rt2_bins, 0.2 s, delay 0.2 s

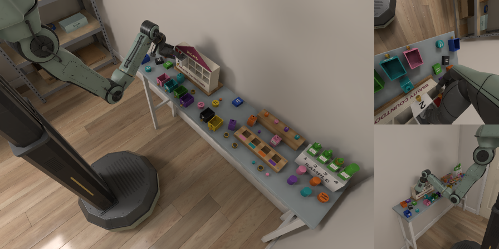R 667 83 146, 66 -43 -62, -2 81 -59, 38, tips 20 17 149, 20 96 150, 8 52 89, -13 48 80. Base. Camera 72 -767 1008, 34 44 -83, 77 -63 -2

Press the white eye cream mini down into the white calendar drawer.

0 129 128 125 128 128 128 170 128 128 128 128 128 128 128 128 128 128 128 128 128 128 128
